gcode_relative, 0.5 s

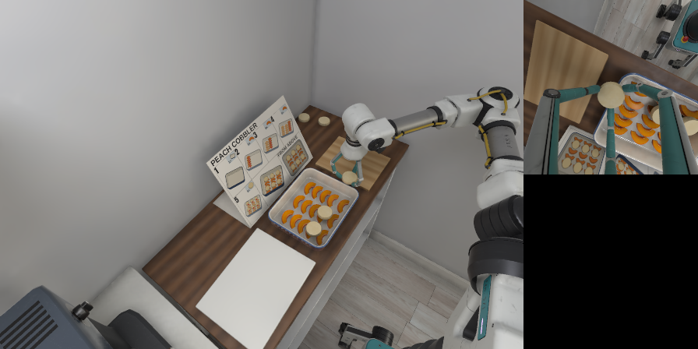R 420 -433 90, -2 -10 -100, 25 96 -10, 48, tips 0 -30 198, 27 15 199, -26 15 199. Base. Camera 301 316 989, 36 -53 -77, -87 -48 -7

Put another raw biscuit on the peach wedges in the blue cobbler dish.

G91 G1 X12.5 Y40.1 Z-17.0 A0.0 B0.0 C0.0 S33.0
